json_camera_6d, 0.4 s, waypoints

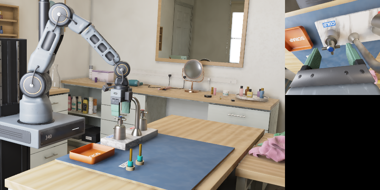R -95 74 1511, -4 99 15, 48 -11 87, 72. Base. Camera 470, 5 -99 -15
{"arm": {"position": [-0.095, 0.074, 1.511], "rotation": [-0.875, -0.109, 0.472, 0.483, -0.108, 0.869], "gripper": 0.072}, "base": [0.000, 0.000, 0.000]}

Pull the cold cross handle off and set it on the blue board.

{"arm": {"position": [-0.097, 0.102, 1.509], "rotation": [-0.872, -0.110, 0.476, 0.487, -0.109, 0.867], "gripper": 0.072}, "base": [0.000, 0.000, 0.000]}
